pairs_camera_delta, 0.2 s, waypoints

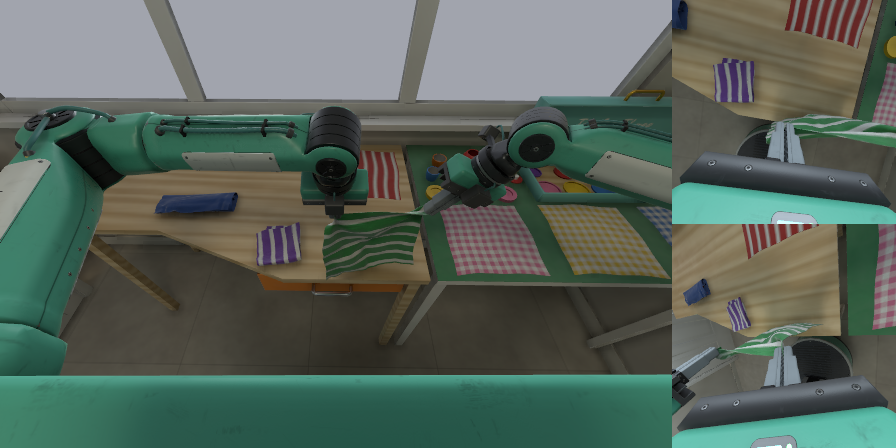R 197 -33 552, -46 45 76, 88 28 37, 2. L -2 -24 550, 0 40 92, 100 0 -1, 2. Base. Head 0 52. Camera 1396, 0 -61 -79

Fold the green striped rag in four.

R: position x=+0 y=-4 z=+22 rotation rx=-2.1 ry=-0.3 rz=-1.1 grip=-2 | L: position x=+0 y=-4 z=+22 rotation rx=-2.1 ry=+0.4 rz=-0.3 grip=-2
